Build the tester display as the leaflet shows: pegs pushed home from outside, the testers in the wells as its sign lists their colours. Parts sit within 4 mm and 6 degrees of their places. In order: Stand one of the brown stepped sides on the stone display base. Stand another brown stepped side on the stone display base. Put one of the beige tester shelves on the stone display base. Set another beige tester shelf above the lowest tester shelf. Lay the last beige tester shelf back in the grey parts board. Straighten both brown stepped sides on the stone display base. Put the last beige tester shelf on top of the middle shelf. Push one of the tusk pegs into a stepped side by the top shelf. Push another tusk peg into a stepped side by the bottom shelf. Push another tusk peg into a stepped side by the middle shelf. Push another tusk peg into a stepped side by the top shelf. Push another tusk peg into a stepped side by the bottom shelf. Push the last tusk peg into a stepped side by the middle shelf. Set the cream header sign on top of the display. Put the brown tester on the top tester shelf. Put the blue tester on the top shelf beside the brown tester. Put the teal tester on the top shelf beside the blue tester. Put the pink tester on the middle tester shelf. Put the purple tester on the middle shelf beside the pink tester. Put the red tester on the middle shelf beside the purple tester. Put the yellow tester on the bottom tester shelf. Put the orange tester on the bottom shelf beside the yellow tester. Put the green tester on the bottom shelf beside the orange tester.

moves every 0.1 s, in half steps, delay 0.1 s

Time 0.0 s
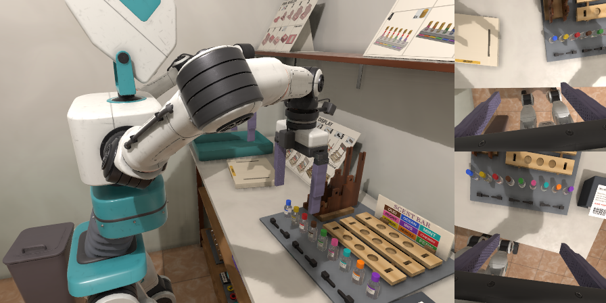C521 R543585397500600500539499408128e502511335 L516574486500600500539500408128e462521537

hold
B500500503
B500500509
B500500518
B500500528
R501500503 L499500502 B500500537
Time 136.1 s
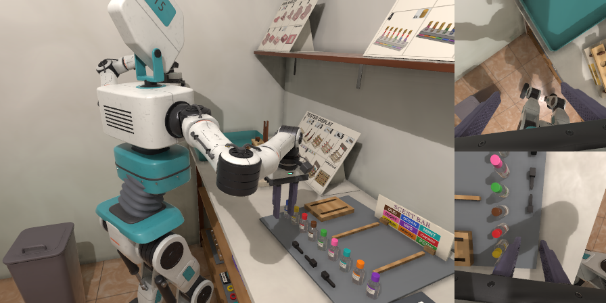C521 R549630442500600500405500469040e507559380 L432574591500600500598500483128e361528598

R544520403498494499500e461498488
R544520403498494499500e472500494
R541518408e480504496
R534516425499496497500
R524510447
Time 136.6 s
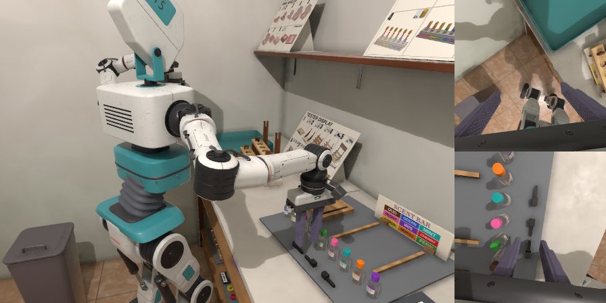C521 R561635415500600500407500464040e497559377 L432574591500600500598500482128e360527598

R513502475498498499500
R504502493
hold
hold
hold
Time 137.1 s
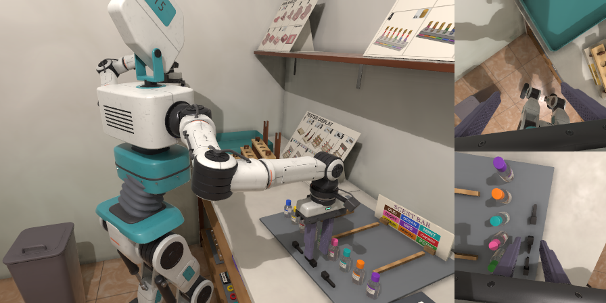C521 R564637408500600500407500462040e497559376 L432574591500600500598500483128e361528598

R500518500500498500488
R500538500
R500544500500498500500e504514502
R500540500500498500500e502512501
R500526500
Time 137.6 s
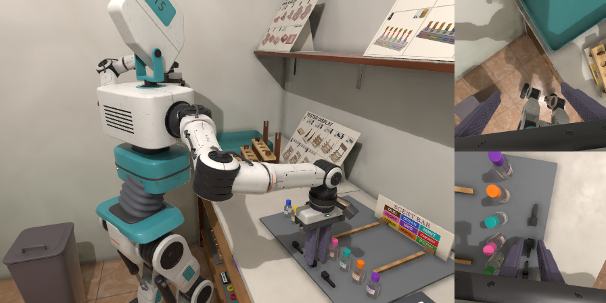C521 R564642408500600500408500461029e498561377 L432574591500600500598500483128e361528598

hold
hold
R500500500501500498472
hold
hold
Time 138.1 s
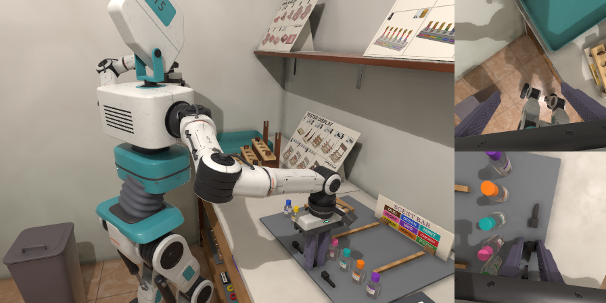C521 R564647408500600500408500461028e498561377 L432574591500600500598500483128e361528598

hold
hold
hold
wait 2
R500496500
R500482500
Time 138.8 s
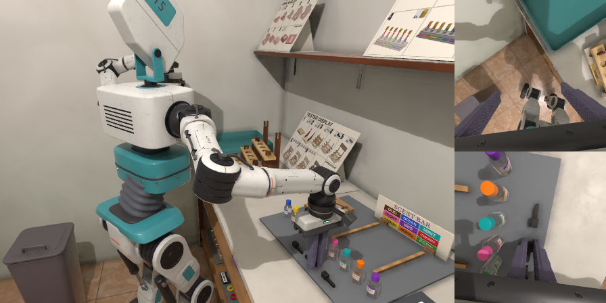C521 R564647408501600500408501461013e498561377 L432574591500600500598500483128e361528598

R499464506
R495446534499502502500e504496500
R492436564499504502500
R485440583499506502500
R476450590502506501500
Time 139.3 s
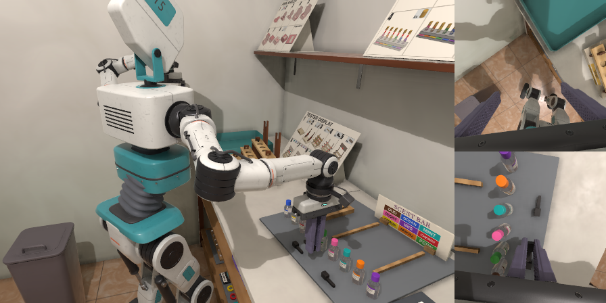C521 R563635415501600500408500462013e499560377 L432574591500600500598500483128e361528598

R469462595502506501500e535500510
R463470598502506501500e542504514
R463474598502506501500e551500519
R463476598501506503500e564498525
R464476599501508503500e576496537
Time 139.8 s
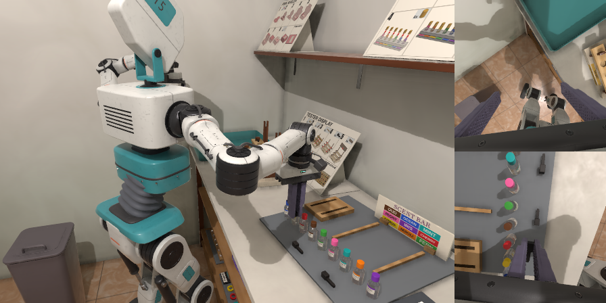C521 R555626439501600500406501467013e510559381 L432574591500600500598500483128e361528598

R471476600502508501500
R479476602502506501500
R484476605502506501500
R493478605502506501500
R499480606502506501500
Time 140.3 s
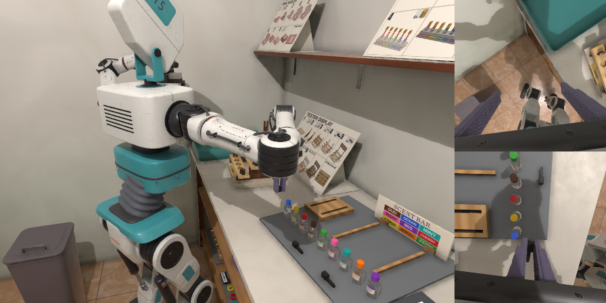C521 R547619466500600499404500473013e534555396 L432574591500600500598500483128e361527598

R503480607502508501500
R508480607501508498500
R509480605501506498500
R509480605503506499500
R509480605503506499500e528478599
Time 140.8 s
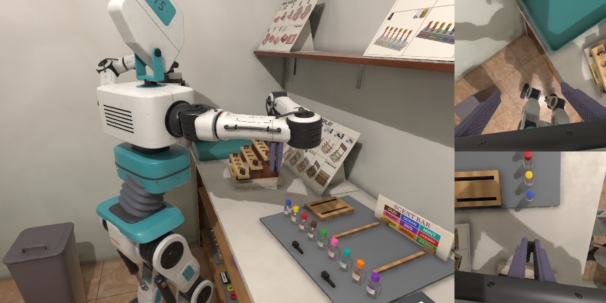C521 R548612498500600499402500480013e553550424 L432574591500600500598500483128e361527598

R509482605503506499500
R508492598501506498500
R506506585
R503518557503502499500
R502526526
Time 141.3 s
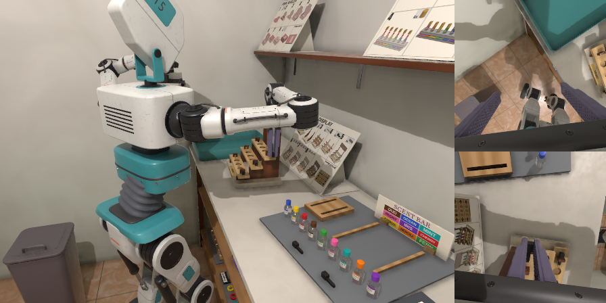C521 R550610526500600499401500485013e558546452 L432574591500600500598500483128e361528598

R501520507
hold
hold
hold
R500500500
R501504503
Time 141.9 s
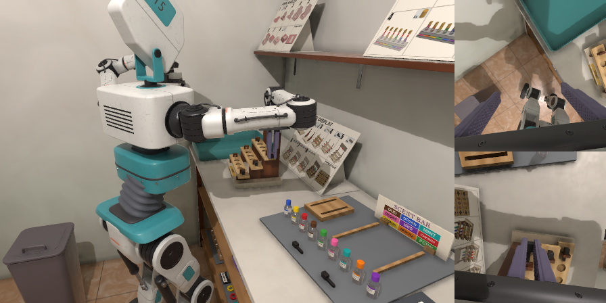C521 R550613529500600500401500486013e558547454 L432574591500600500598500483128e361528598

R500508504
R499510506
R498506508
R499502511
R499502511
